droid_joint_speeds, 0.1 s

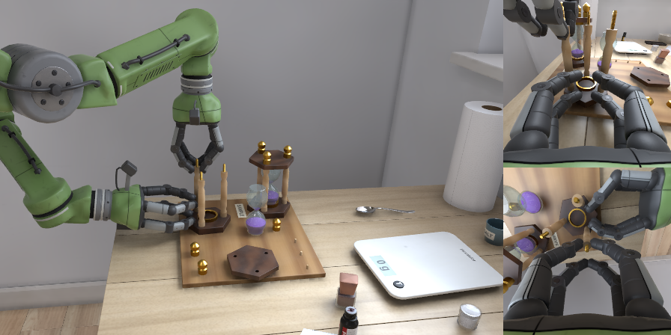R joints -41 12 49 43 133 130 -2, 459 134 127, 0 0 -100, -100 8 0, 8, tips 18 -12 146, 18 12 146, -18 6 146, -18 -4 146. L joints -51 -33 22 78 68 66 4, 437 85 49, 98 11 -17, 11 -99 1, 13, tips 18 15 146, 18 -15 146, -18 -15 147, -18 14 147. Torso joints 721. Base. Camera 414 -733 506, 16 90 -41, 99 -16 4

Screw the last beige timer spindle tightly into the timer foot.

[0.05, 0.12, -0.28, 0.23, -0.07, 0.11, 1.54, 1.00, 0.000, 0.000, 0.000, 0.000, 0.000, 0.000, 0.000, 0.000, 0.000, 0.000, 0.000, 0.000, 0.00, 0.00, 0.00, 0.00, 0.00, 0.00, 0.00, 0.89, 0.000, 0.000, 0.000, 0.000, 0.000, 0.000, 0.000, 0.000, 0.000, 0.000, 0.000, 0.000, 0.000, 0.000, 0.000, 0.00]
